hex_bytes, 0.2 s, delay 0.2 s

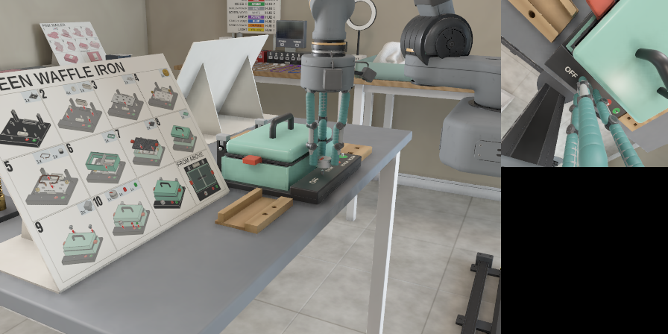R 147 286 962, 0 100 0, -87 0 49, 33. Base. Camera 355, 0 31 95, 100 0 0

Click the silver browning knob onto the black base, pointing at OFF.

80180586380180080DCED800800800
